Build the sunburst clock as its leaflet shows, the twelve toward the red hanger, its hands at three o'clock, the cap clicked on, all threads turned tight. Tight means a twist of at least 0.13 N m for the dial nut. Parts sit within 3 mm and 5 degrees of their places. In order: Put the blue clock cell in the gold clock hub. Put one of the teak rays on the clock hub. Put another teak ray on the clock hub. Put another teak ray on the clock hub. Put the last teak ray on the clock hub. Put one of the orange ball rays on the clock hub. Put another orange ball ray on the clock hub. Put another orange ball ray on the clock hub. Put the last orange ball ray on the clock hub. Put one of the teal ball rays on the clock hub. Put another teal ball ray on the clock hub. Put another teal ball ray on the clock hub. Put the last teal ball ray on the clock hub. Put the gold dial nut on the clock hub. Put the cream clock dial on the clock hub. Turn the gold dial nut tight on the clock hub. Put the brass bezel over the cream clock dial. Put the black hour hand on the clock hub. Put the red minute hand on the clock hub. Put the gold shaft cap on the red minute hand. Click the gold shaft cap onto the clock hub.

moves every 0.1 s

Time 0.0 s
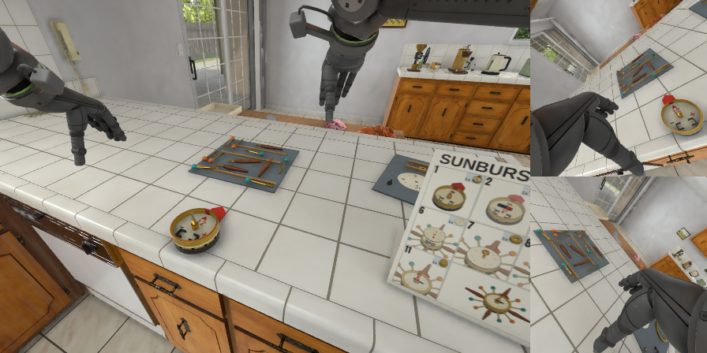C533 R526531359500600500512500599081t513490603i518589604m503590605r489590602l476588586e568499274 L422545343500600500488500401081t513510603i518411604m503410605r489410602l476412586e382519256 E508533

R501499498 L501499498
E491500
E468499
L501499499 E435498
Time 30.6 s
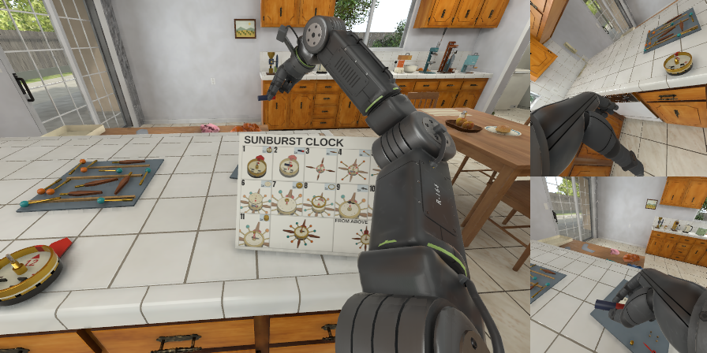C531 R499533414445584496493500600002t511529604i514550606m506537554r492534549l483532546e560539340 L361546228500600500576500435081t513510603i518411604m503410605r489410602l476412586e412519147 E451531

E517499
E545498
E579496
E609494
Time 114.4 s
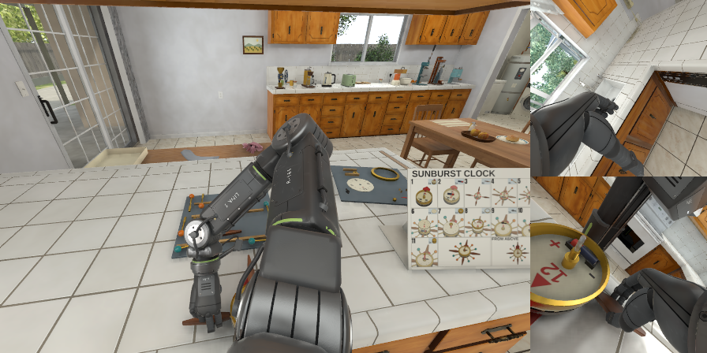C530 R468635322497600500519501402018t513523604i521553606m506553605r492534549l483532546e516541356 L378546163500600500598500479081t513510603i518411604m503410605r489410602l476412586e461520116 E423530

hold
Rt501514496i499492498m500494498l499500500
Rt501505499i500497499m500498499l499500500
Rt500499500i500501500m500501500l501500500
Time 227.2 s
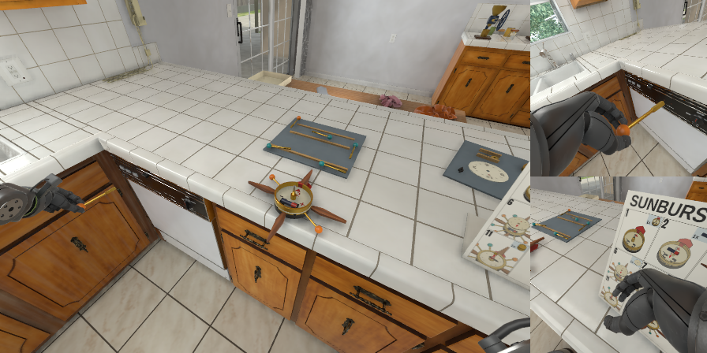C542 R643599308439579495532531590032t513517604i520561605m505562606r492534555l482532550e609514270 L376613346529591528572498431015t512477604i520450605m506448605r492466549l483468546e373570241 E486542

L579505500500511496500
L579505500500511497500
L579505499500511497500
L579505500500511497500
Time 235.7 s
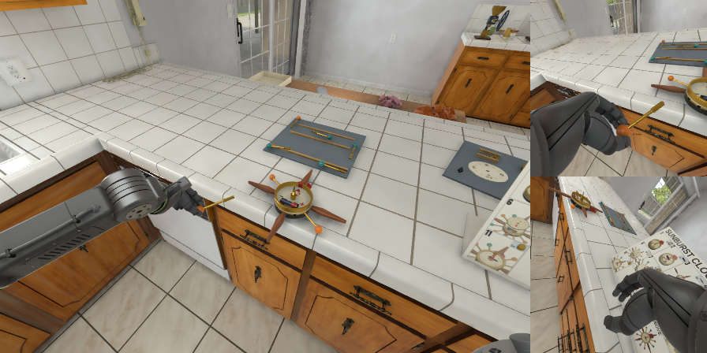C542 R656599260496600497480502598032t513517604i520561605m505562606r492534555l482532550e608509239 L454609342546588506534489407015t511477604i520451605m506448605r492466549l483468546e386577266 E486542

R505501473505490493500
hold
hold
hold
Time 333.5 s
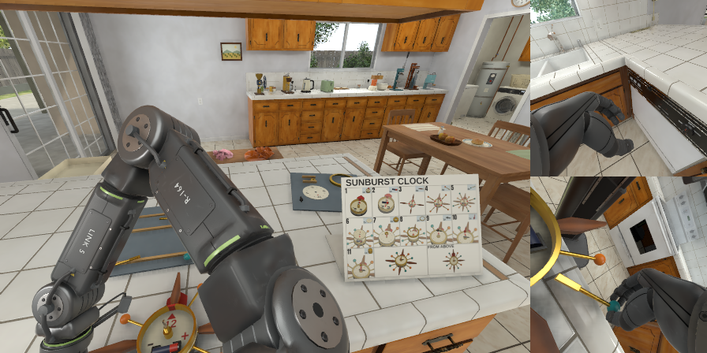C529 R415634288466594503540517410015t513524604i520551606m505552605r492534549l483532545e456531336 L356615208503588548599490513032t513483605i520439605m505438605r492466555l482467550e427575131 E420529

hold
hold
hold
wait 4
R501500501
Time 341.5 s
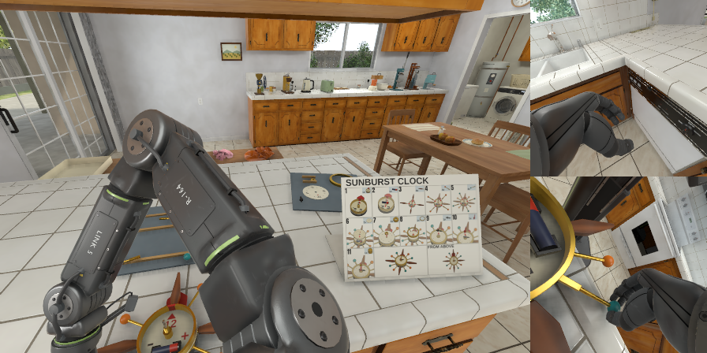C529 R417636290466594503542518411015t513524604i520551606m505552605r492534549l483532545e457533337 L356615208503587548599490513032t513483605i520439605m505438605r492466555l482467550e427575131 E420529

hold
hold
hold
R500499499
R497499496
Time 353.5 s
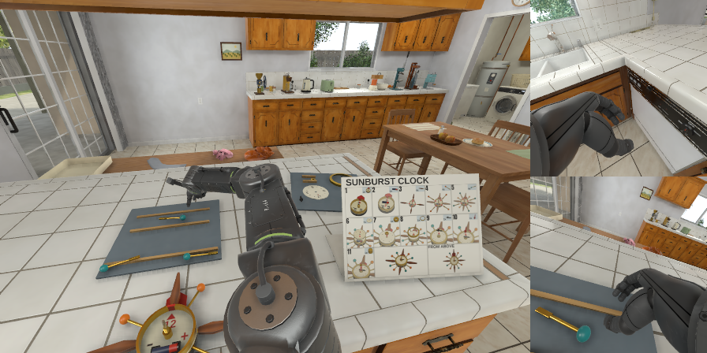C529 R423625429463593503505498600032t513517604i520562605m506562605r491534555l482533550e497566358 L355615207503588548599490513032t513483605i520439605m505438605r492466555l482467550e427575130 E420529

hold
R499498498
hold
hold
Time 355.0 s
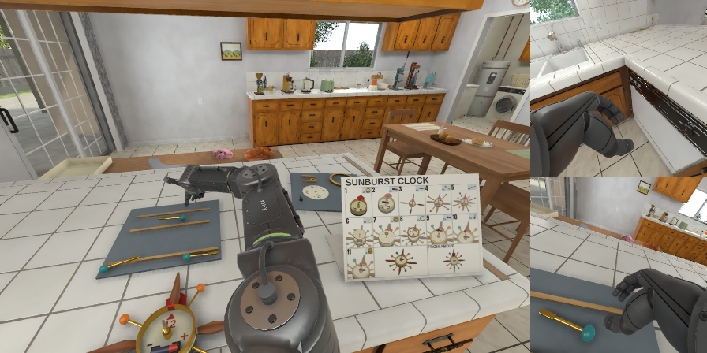C529 R422625428463593503508500600032t513517604i520562605m506562605r491534555l482533550e495566358 L355615207503588548599490513032t513483605i520439605m505438605r492466555l482467550e426575130 E420529

R490523475
R489527476
R489526484
R490523491
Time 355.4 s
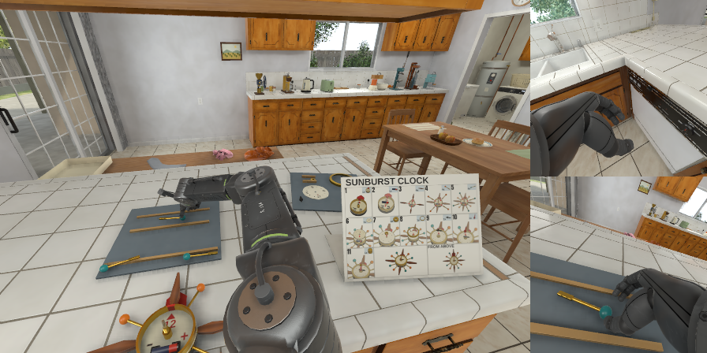C529 R418633421462593503508500600032t513517604i520562605m506562605r491534555l482533550e494568357 L355615207503588548599490513032t513483605i520439605m505438605r492466555l482467550e426575130 E420529

R494515496
hold
hold
hold
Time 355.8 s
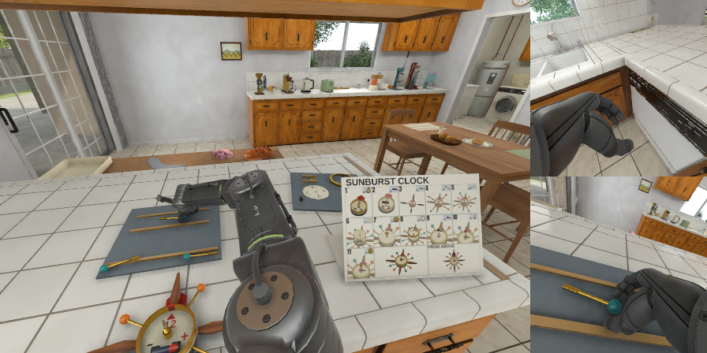C529 R417637420462593503508500600032t513517604i520562605m506562605r491534555l482533550e492570357 L355615207503588548599490513032t513483605i520439605m505438605r492466555l482467550e426575130 E420529

hold
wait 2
Rt500505500i500496500m500495500
hold
Ri500496500m500495500
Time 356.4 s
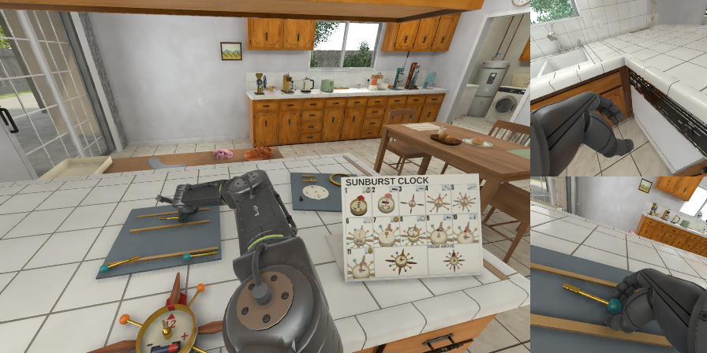C529 R417637420462593503508500600025t513521604i520558605m506558605r491534555l482533550e491570357 L355615207503588548599490513032t513483605i520439605m505438605r492466555l482467550e426575130 E420529

Rt500504500i500496500m500494500
Rt500503500i500496500m500495500
Rt500503500i500496500m500494500
Rt500499500i500496500m500499499
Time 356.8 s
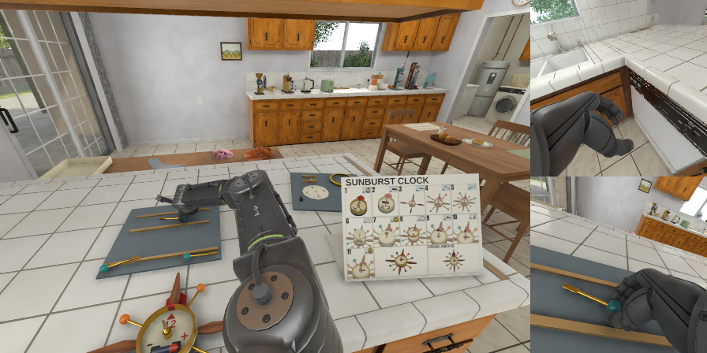C529 R417637420462593503508500600018t513523604i520554605m506553606r491534555l482533550e491570357 L355615207503588548599490513032t513483605i520439605m505438605r492466555l482467550e426575130 E420529

Ri500496500m500500499
Ri500496500
Ri500495500
Rt500505499i499499499m500498499
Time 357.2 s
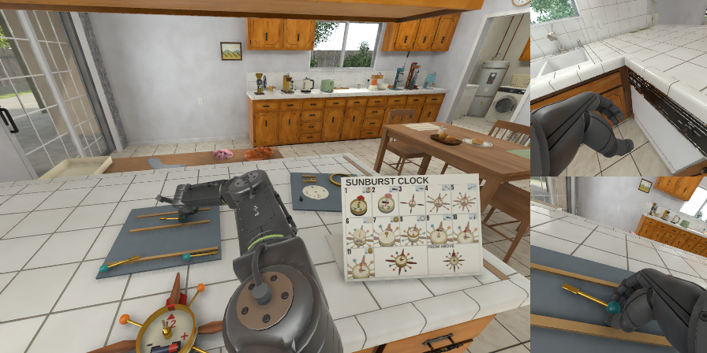C529 R417637420462593503508500600019t513521604i521550606m506554605r491534555l482533550e491570357 L355615207503588548599490513032t513483605i520439605m505438605r492466555l482467550e426575130 E420529

Rt501510498i499497499m499496499r500500498l500500498
Ri499498499l501500498
Ri499496499r500500498
Rt501509498i499495498m500495498r500500498l501500498
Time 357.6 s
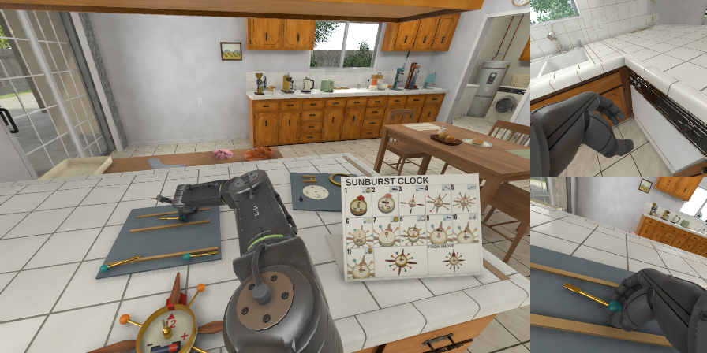C529 R417637420462593503507500600016t513524604i520551605m505553605r492534553l483533548e491570357 L355615207503588548599490513032t513483605i520439605m505438605r492466555l482467550e426575130 E420529

Rt501511497i499494498m500494498r500500498
Rr500500498l500500498
Rt500512497i499494498m500494498r500500498l500500498
Rr500500498
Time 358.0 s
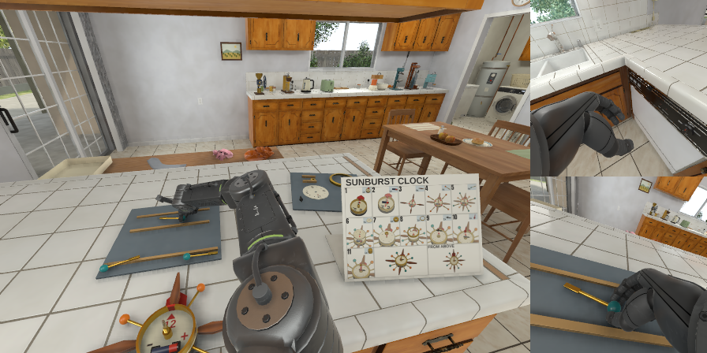C529 R417637420462593503508500600015t513524604i520551605m505552605r492534551l482533546e491570357 L355615207503588548599490513032t513483605i520439605m505438605r492466555l482467550e426575130 E420529

hold
Rr500501498l501499500
hold
Rt501512497
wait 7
R501486499
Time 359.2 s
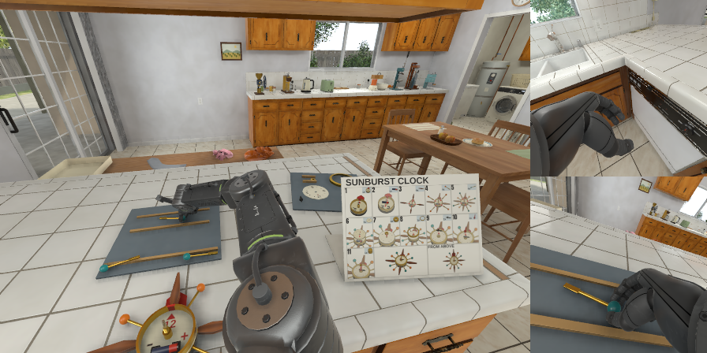C529 R417637420463593503507500600015t513524604i520551605m505552605r492535549l483532546e491570357 L355615207503588548599490513032t513483605i520439605m505438605r492466555l482467550e426575130 E420529

R501474497500499501500
R505463490500495501500
R510459481500489501500
R517459466500479500500
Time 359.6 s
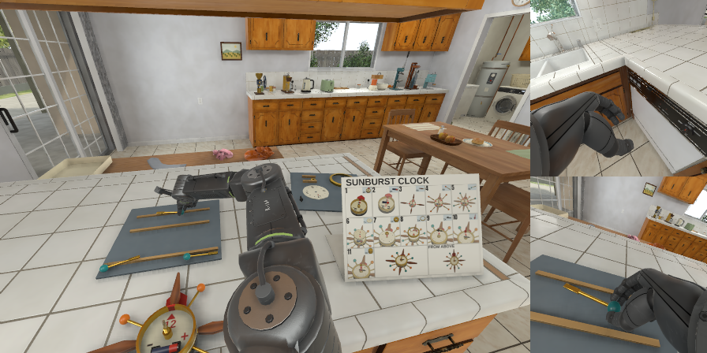C529 R418626416462592500501500600015t513524604i520551605m505552605r492535549l483532546e498566358 L356615207503588548599490513032t513483605i520439605m505438605r492466555l482467550e427575130 E420529

R523460453500471500500
R526461444500465500500
R528461441500463500500
R528462439499461500500e557486487
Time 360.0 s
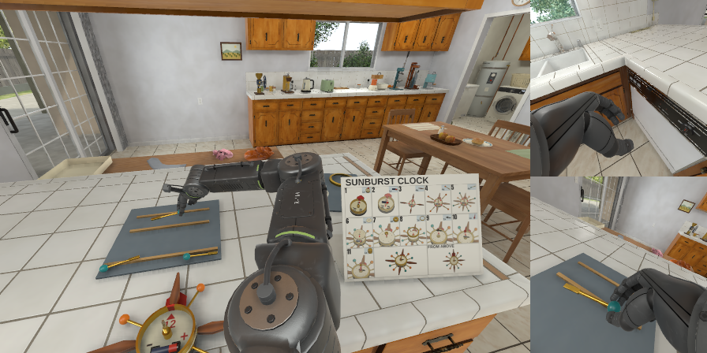C529 R426614399465593487464499593015t513524604i520551605m505552605r492535549l483532546e517558357 L355615207503588548599490513032t513483605i520439605m505438605r492466555l482467550e426575130 E420529

R528462439499461500500e551487484
R527462438499461501500e546491483
R527462438499461501500e540495483
R527462438499461500500
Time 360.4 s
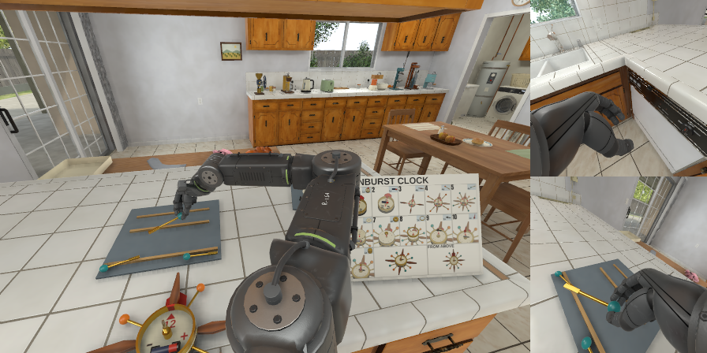C529 R435602380473593474429499570015t513524604i520551605m505552605r492535549l483532546e534555352 L355615207503588548599490513032t513483605i520439605m505438605r492466555l482467550e426575130 E420529

R527462438499461500500
R527462438499461500500
R526463440498462500500
R522468449498467500500
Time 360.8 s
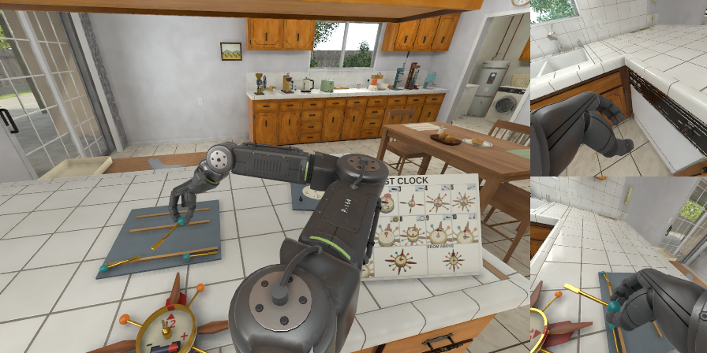C529 R444590360487593465407500536015t513524604i520551605m505552605r492535549l483532546e543555347 L355615208503588548599490513032t513483605i520439605m505438605r492466555l482467550e426576131 E420529

R518475460498474500500
R512485475499483500500
R506492486
hold
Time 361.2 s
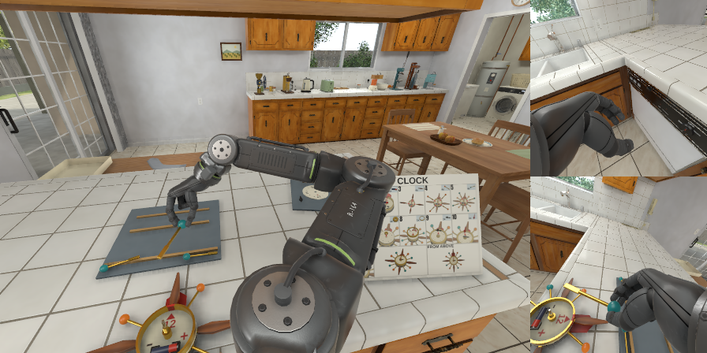C529 R448586352493593463402500518015t513524604i520551605m505552605r492535549l483532546e545556346 L355615208503588548599490513032t513483605i520439605m505438605r492466555l482467550e426576131 E420529

hold
hold
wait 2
B500500498
B501501492
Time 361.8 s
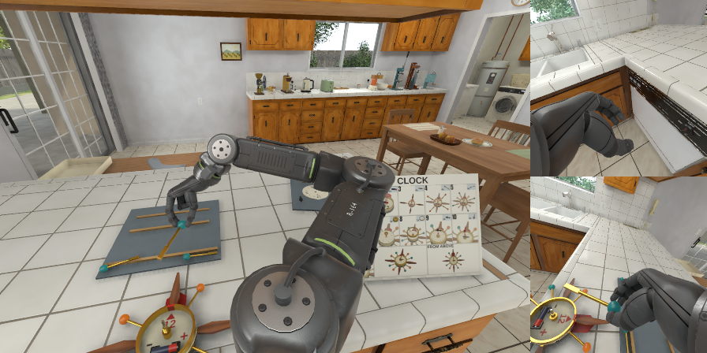C529 R448586352494592462401500517015t513524604i520551605m505552605r492535549l483532546e545556346 L355615208503588548599490513032t513483605i520439605m505438605r492466555l482467550e426575131 E420529

B502503484
R501499499 B502504476
B503505467
B504507459
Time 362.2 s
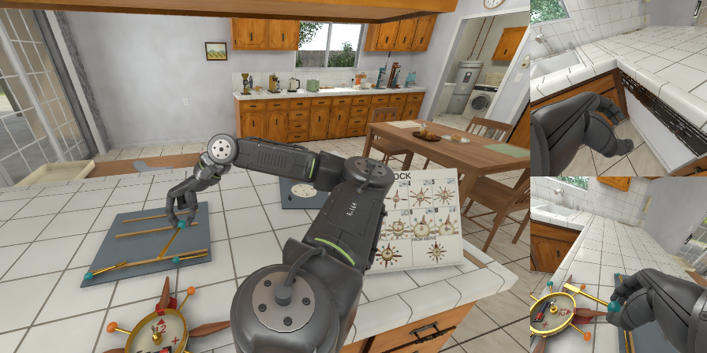C529 R448585352494592462401500517015t513524604i520551605m505552605r492535549l483532546e545556346 L355615208503588548599490513032t513483605i520439605m505438605r492466555l482467550e426576131 E420529

B504508452
B505509445
B506510439
B507510433
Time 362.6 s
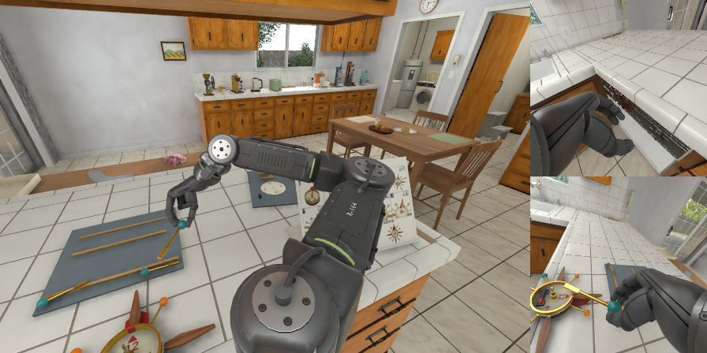C529 R448585352494592462401500517015t513524604i520551605m505552605r492535549l483532546e545556346 L355615207503588548599490513032t513483605i520439605m505438605r492466555l482467550e426576131 E420529

B507511428
B507512424
B507512422
B508512420
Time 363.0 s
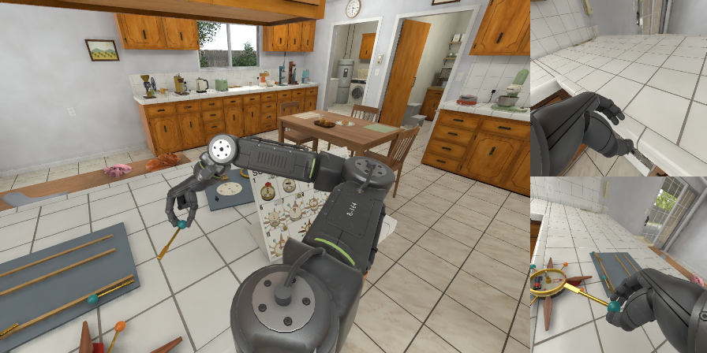C529 R448585352494592462401500517015t513524604i520551605m505552605r492535549l483532546e545556346 L355615208503588548599490513032t513483605i520439605m505438605r492466555l482467550e426575131 E420529

B508513418
B508513417
B508513418
B508513420
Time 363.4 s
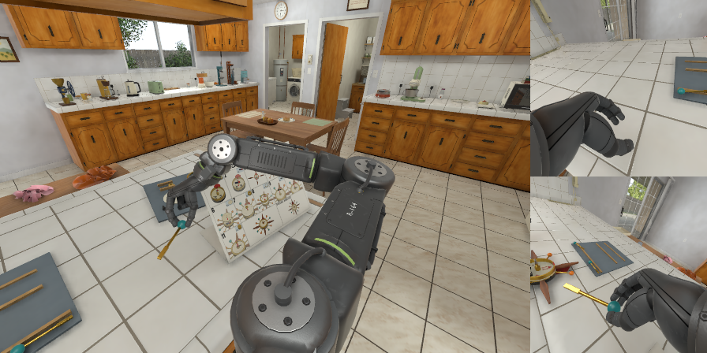C529 R448585352494592462401500517015t513524604i520551605m505552605r492535549l483532546e545556346 L355615208503588548599490513032t513483605i520439605m505438605r492466555l482467550e426576131 E420529

B508512422
B507512425
B507511429
B506510434
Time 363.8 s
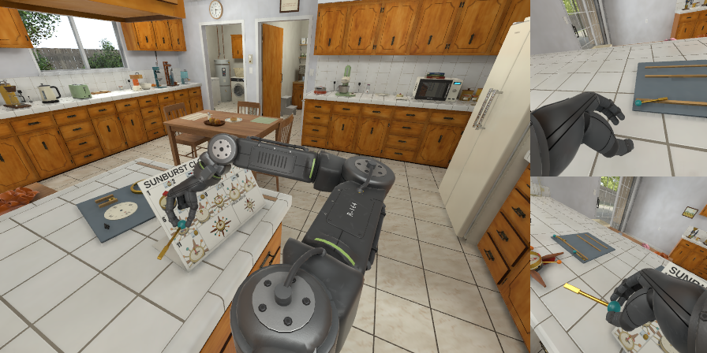C529 R448585352494592462401500517015t513524604i520551605m505552605r492535549l483532546e545556346 L355615208503588548599490513032t513483605i520439605m505438605r492466555l482467550e426576131 E420529

B506509440
B505509446
B504508453
B504506461
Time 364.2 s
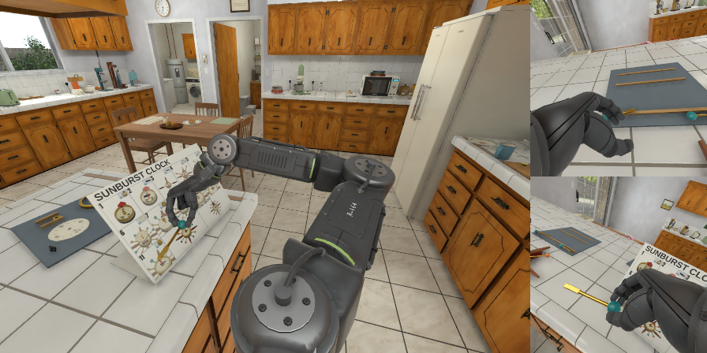C529 R448586352494592462401500517015t513524604i520551605m505552605r492535549l483532546e545556346 L355615208503588548599490513032t513483605i520439605m505438605r492466555l482467550e426575131 E420529

B503505469
B502504477
B501503485
B501501493
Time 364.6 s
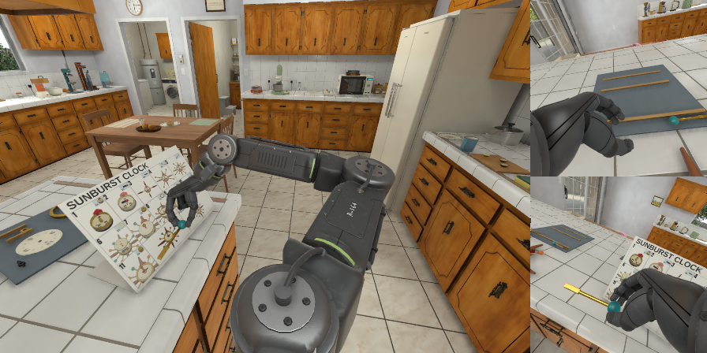C529 R448585352494592462401500517015t513524604i520551605m505552605r492535549l483532546e545556346 L355615208503588548599490513032t513483605i520439605m505438605r492466555l482467550e426575131 E420529

hold
hold
hold
E512503
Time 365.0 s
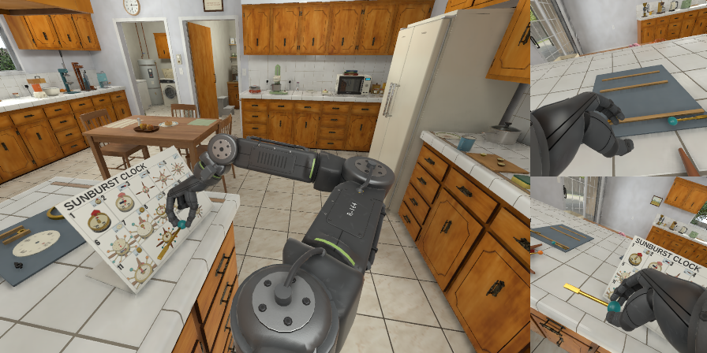C529 R448585352494592462401500517015t513524604i520551605m505552605r492535549l483532546e545556346 L355615207503588548599490513032t513483605i520439605m505438605r492466555l482467550e426575131 E420529

E536509
E568518
E599526
E626533
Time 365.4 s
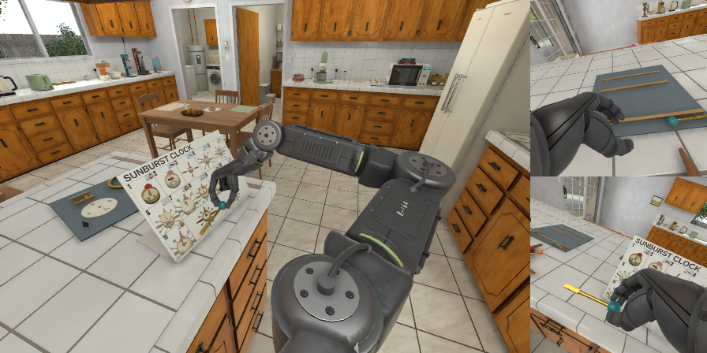C532 R478584361485592465408500540015t513524604i520551605m505552605r492535549l483532546e571555332 L354614242514588546599490490032t513483605i520439605m505438605r492466555l482467550e405574151 E434532

E644537
E654540
E653540
E642537
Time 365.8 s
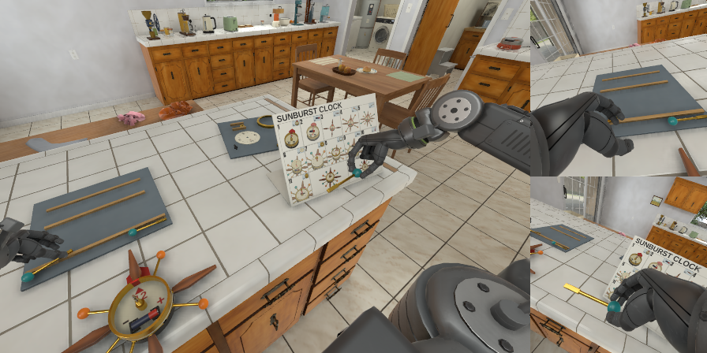C542 R560581348467592481450500587015t513524604i520551605m505552605r492535549l483532546e618552270 L390610327539588529573490433032t513483605i520439605m505438605r492466555l482467550e376571223 E471542

E622531
E594524
E559515
hold
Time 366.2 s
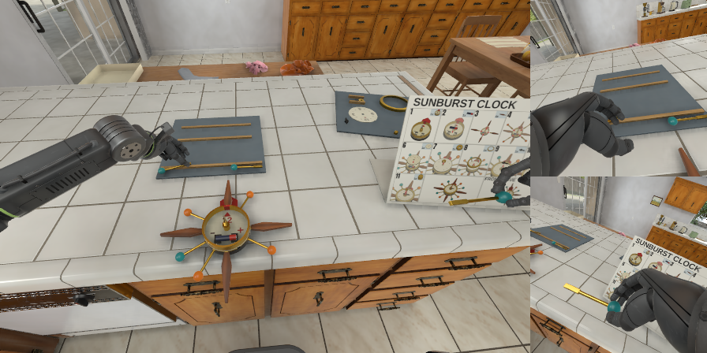C548 R606579310462592497493500600015t513524604i520551605m505552605r492535549l483532546e622550214 L443608366548588509536490407032t513483605i520439605m505438605r492466555l482467550e385569279 E497548

hold
hold
hold
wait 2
R486505505500498500500
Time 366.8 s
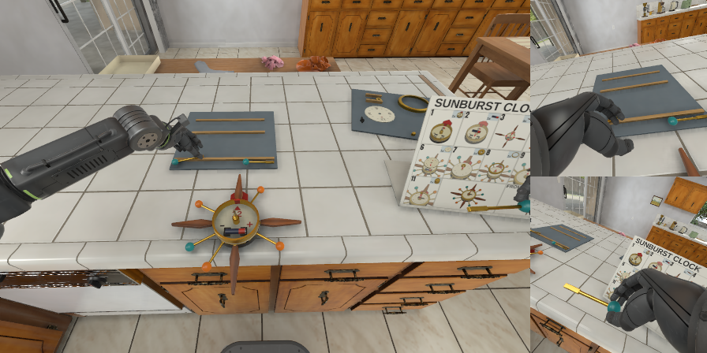C549 R609579306462592499497500600015t513524604i520551605m505552605r492535549l483532546e622549209 L449608368548588507532490406032t513483605i520439605m505438605r492466555l482467550e387569283 E499549

R471511512500496501500
R453519520499492501500
R441524526499491502500
R433527530498489502500
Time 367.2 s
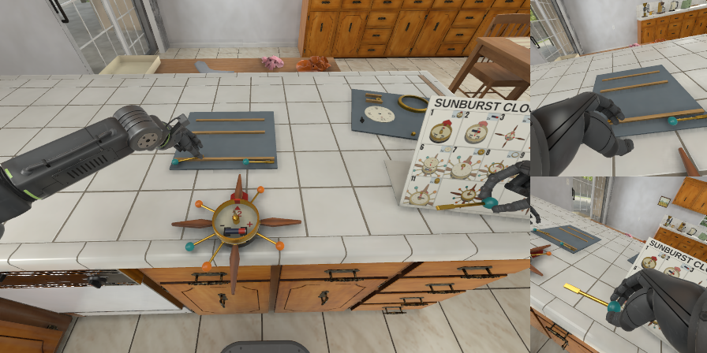C549 R599583310461592496492501600015t513524604i520551605m505552605r492535549l483532546e624549216 L449608368548588507532490406032t513483605i520439605m505438605r492466555l482467550e387569284 E499549

R429529531498489503500
R428530531499488503500
R427530531499489503500
R427530532499489502500
